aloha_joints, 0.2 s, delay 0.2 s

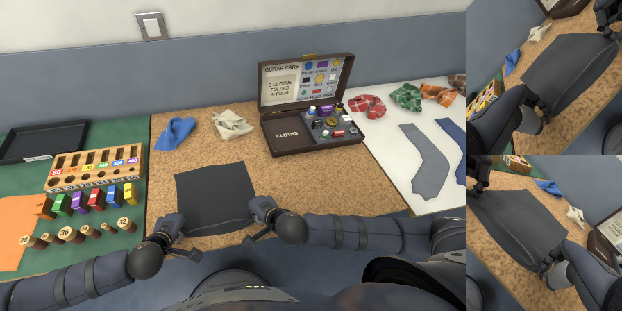R joints 19 47 -77 125 -6 -65 69, 331 -115 14, 0 0 -100, 95 30 0, 0, tips 15 41 123, 17 54 124, 7 45 63, -10 43 56, -22 42 51. L joints 17 49 -79 127 -10 -70 76, 315 129 15, 0 0 -100, -98 19 0, 0, tips 16 -41 123, 17 -56 124, 6 -45 63, -11 -43 56, -22 -42 51. Torso joints 811. Base. Head -8 55. Camera 121 -10 691, 57 -8 -82, -14 -99 0
[0.301, 0.849, -1.373, 2.214, -0.180, -1.219, 1.326, 0.00, 0.016, -0.041, 0.123, 0.017, -0.056, 0.124, 0.006, -0.045, 0.063, -0.011, -0.043, 0.056, -0.022, -0.042, 0.051, 0.335, 0.827, -1.346, 2.173, -0.098, -1.136, 1.200, 0.00, 0.015, 0.041, 0.123, 0.017, 0.054, 0.124, 0.007, 0.045, 0.063, -0.010, 0.043, 0.056, -0.022, 0.042, 0.051, 0.811, 0.000, 0.000, 0.000, -0.140, 0.958]

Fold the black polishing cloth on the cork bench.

[0.347, 0.858, -1.341, 2.266, -0.073, -1.271, 1.276, 0.00, 0.019, -0.069, 0.108, 0.022, -0.028, 0.109, 0.006, -0.045, 0.063, -0.011, -0.043, 0.055, -0.022, -0.041, 0.052, 0.386, 0.826, -1.317, 2.221, 0.011, -1.209, 1.153, 0.00, 0.019, 0.069, 0.109, 0.022, 0.028, 0.109, 0.007, 0.044, 0.063, -0.010, 0.043, 0.056, -0.022, 0.042, 0.051, 0.811, 0.000, 0.000, 0.000, -0.143, 0.957]
